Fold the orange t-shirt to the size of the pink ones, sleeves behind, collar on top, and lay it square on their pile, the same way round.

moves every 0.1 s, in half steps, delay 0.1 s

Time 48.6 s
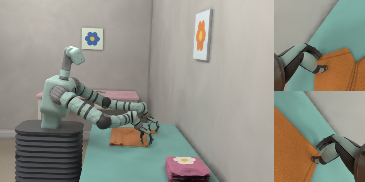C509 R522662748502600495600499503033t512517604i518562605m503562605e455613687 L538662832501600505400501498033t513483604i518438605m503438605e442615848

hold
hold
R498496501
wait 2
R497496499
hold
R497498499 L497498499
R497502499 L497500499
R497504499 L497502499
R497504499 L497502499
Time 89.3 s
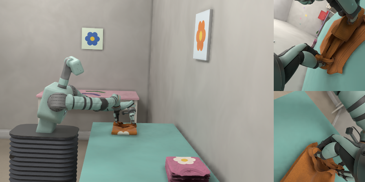C509 R465656849508593465511534593000t512532605i518543605m505545606e442603772 L499657850526589462500540592001t513470606i517456606m507457607e418632894

R498496496
hold
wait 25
R497496499503500501500t506534480i497478488m500486492 L497496499502500499500t502479492i499512495m497509495
R497496499505500502500t503520490i499490495m499495496e503496496 L498494501504498498500t501489496i500503498m497502497
R498496501507500501500t502499498i499507499m499508498e506492495 L499494503504498500500t500503498i500491499m497489498
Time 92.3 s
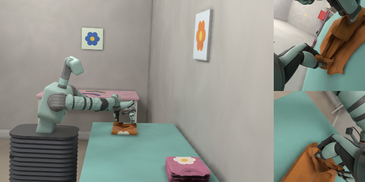C509 R465656849507594466510533594000t512532605i518543605m503545606e442603771 L499657850527589463500539592001t512470606i517456606m506457607e419632894

R498494501508500498500t501488500i499516500m501512499e504496495 L497496504505498502500t500510499i500487499m499486499
R496494502506500499500t501485501i499516500m501514500e502502495 L497496504504500500500t500513500i500486499m499486499
R498494501507500501500e503504496 L496494502504500500500t500510500
R498498501507500501500t500494500i500504500m500504500 L496496502504498500500t500504500i500496500
R498496501508498498500t500499500 L499494503504498500500
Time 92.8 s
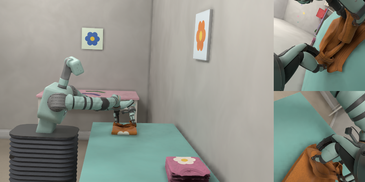C509 R465656850507596472510527596028t513519605i518560605m504560605e444602769 L499656851527591467498535594027t512481604i518440605m504441605e418631895

R496496502508498498500i500499500m500499500 L499496503504500500500
R496496502506500499500 L496496502504500500500i500501500
R498496501506500499500 L496496502504498500500
R498496501509500500500 L497496504507498501500
R497498508512498501500 L498496510512498501500
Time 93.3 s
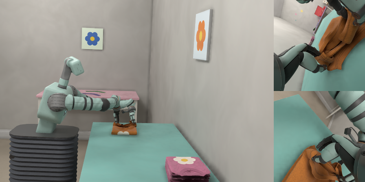C509 R465656852508597479510520597028t513519605i518559605m504559605e445603767 L499656853527592471497531595028t512481604i518441605m504440605e418630896

R497500515515498499500 L498498514516496501500
R496500518517498498500 L497498517519494502500
R497500515519498497500 L496498518520494503500
R497498515519498497500 L497496517519496502500
R497496517517498498500 L498496519517496503500e505478506
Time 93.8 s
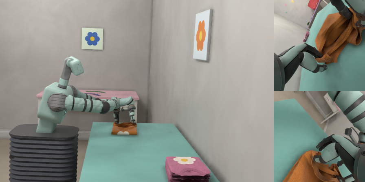C509 R465656857510599494508505600028t513519605i518559605m504559605e446607764 L499657858526596488492515599028t512481604i518441605m504440605e418626898

R497494517515498499500 L498494519514496502500
R497494517513500500500 L497492517513496500500
R496494518513500498500 L496492518512498501500
R497490515513498498500 L497488517510498502500
R497474508508498498500 L496474511507498501500
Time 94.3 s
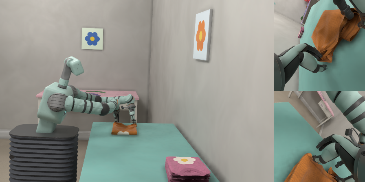C509 R464656863511599507507492599028t513519605i518559605m504559605e445610764 L499656864525597501489502599028t512481604i518441605m504440605e418621901

R498460501505500497500 L496460505504498498500
R496448497504500495500 L496450502500498496500
R495442496504500494500 L498442501500498496500
R497438486502502490500 L498436496501496493500
R499438471501504488500 L498434487502494490500
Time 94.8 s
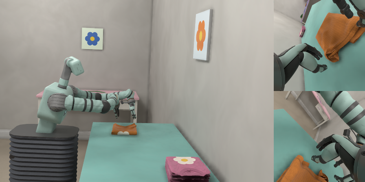C509 R465644863515598512507487599028t513519605i518559605m504559605e447606763 L499644866528596504487500599028t512481604i518441605m504440605e417616903

R501446453498504487500 L500442478502496490500
R501456436498504487500 L502450472502496490500
R502464425499504489500 L502460465502496490500
R504470415498504492500 L503468462503496492500
R505476412498504492500 L504472460501496493500
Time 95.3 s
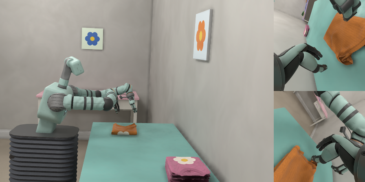C509 R466631848527596511509486599028t513519605i518559605m504559605e453598749 L500631859536593507482500598028t512481604i518441605m504440605e418611904

R504480411498502492500 L503476458501498493500
R503484409496502493500 L503480458502498495500
R505486408497504495500 L503484458500498496500
R505488408497502495500 L502484456499498494500
R504490411497502495500 L502486456502498495500
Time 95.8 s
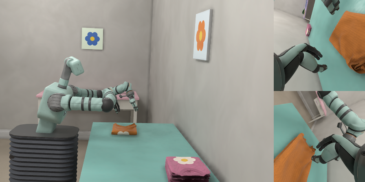C509 R468627823535593509511487599028t513519605i518559605m504559605e455595725 L502626848541591509480500598028t512481604i518441605m504440605e422609901

R504492415497502495500 L503490458502498495500
R505496417498502496500 L504492460500498496500
R506496423498502496500 L503494462
R504496428498502496500 L502494463501498497500
R502496434498502496500 L502494468500498496500
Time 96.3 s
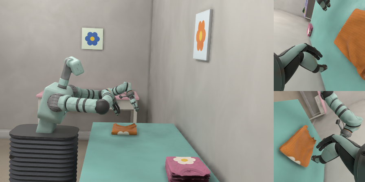C509 R470625801540592507512487598028t513519605i518559605m504559605e451594703 L504624837544589510478500598028t512481604i518441605m504440605e426609896

R501496441 L501494470
R501498450499502498500 L501496475501500497500
R502498459 L501498479501498497500
R501498475499500498500 L498498487
L498496496
